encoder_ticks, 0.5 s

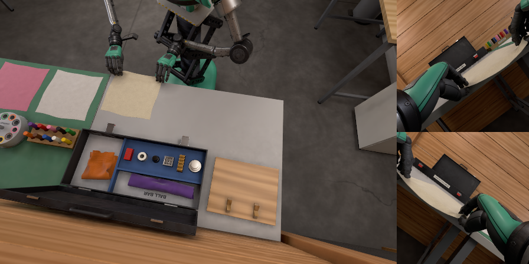R joints 33 51 -65 110 -73 -14 120, 488 -33 808, 52 49 -70, 51 48 71, 1, tips 16 43 121, 21 57 124, 4 61 124, -13 58 122, -28 60 109. L joints 16 48 -72 127 -62 -88 96, 392 147 810, 70 18 -69, -67 -16 -72, 3, tips 15 -34 125, 21 -52 126, 4 -52 126, -12 -53 122, -28 -53 110. Torso joints 233. Base. Camera 758 676 1687, -28 -20 -94, -62 79 1
2423,2633,1310,3296,1218,1894,3414,1,16,43,121,21,57,124,4,61,124,-13,58,122,-28,60,109,2228,2591,1225,3497,1338,1046,3144,3,15,-34,125,21,-52,126,4,-52,126,-12,-53,122,-28,-53,110,233,0,0,2048

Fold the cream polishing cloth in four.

2423,2635,1310,3298,1221,1893,3411,0,16,46,120,21,54,123,4,59,124,-13,56,121,-28,58,109,2225,2593,1224,3500,1337,1045,3143,0,15,-46,123,21,-45,123,4,-45,125,-12,-48,122,-28,-50,110,233,0,0,2048
